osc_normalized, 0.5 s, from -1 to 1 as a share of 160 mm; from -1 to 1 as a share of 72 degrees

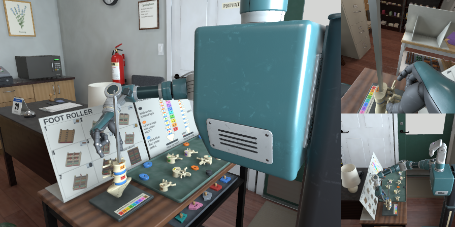R 537 -20 181, -48 4 -88, 7 100 1, 38, tips 16 10 125, 15 82 125, 7 44 66, -10 42 57, -22 40 53. Base. Camera -109 437 522, 62 -74 -27, -77 -64 -1

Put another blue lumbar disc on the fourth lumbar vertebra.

[-0.027, -0.271, 0.156, -0.004, -0.006, -0.449, 0.21, -0.007, 0.007, 0.000, 0.000, 0.000, 0.000, 0.000, 0.000, 0.030, 0.001, -0.011, 0.035, 0.001, -0.006, 0.029, 0.000, 0.000, 0.000]
